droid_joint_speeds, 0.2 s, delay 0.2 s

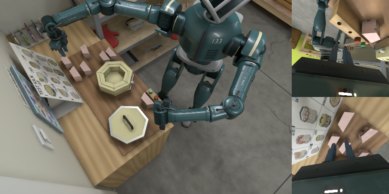R joints 114 73 -122 46 -79 88 -139, 401 -688 992, 0 -1 -100, -94 -33 0, 28. L joints 82 5 -93 64 -53 100 -111, 380 -31 944, -70 -11 -70, 15 -99 0, 17. Torso joints 395. Base. Camera 831 69 1872, -41 -21 -89, -48 88 2

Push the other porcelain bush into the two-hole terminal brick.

[0.00, 0.00, 0.00, 0.00, 0.00, 0.00, 0.00, 0.75, 0.27, -0.27, -0.05, 0.50, -0.56, -0.27, -0.14, 0.92, 0.000, 0.000, 0.000, 0.00]
